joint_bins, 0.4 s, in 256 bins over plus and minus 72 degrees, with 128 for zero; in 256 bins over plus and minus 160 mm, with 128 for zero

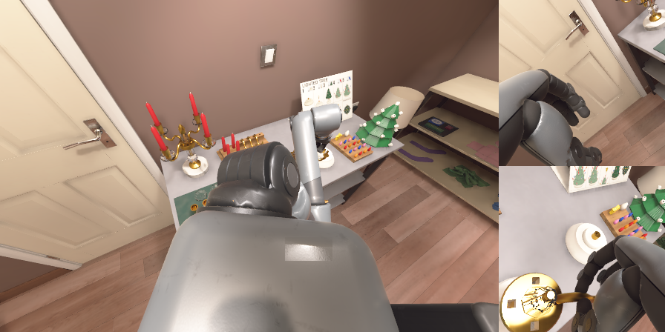R joints -35 -8 90 134 23 -103 38, -128 -559 206, 13 18 -98, -52 -83 -22, 0, tips 16 34 107, 24 52 109, 6 45 63, -14 43 56. L joints 62 75 -39 125 99 -67 4, 509 102 410, 2 -1 -100, -48 88 -2, 39, tips 17 -19 124, 26 -75 125, 6 -75 125, -13 -40 67. Torso joints 718. Base. Head -84 50. Camera 58 -76 689, 7 -64 -77, -99 -10 0

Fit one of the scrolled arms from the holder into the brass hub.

133 128 130 127 124 128 125 0 128 128 128 128 128 128 128 128 128 128 128 128 128 128 128 128 128 128 128 105 128 128 128 128 128 128 128 128 128 128 128 128 128 128 128 128 128 128
